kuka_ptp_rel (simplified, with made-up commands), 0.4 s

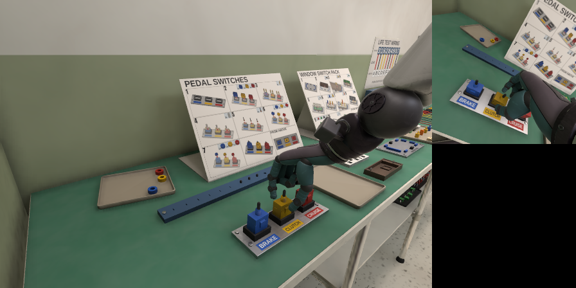R joints 87 55 35 129 -20 -21 -24, 363 -218 55, 11 18 -98, 92 -39 3, 21, tips 16 22 124, 15 71 126, 6 44 71, -10 41 63, -22 40 56. Torso joints 765. Base. Camera 265 191 330, 50 -78 -36, -84 -54 0

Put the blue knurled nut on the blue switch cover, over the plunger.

PTP_REL {A1 1.12, A2 -7.28, A3 4.72, A4 1.00, A5 1.23, A6 5.57, A7 2.77}
GRIP(19.7)
SET_middle({middle_x 0.2, middle_y -0.1, middle_z 0.3})
SET_ring({ring_x 0.0, ring_y -0.4, ring_z 0.9})
SET_little({little_x -0.3, little_y -0.3, little_z 1.3})
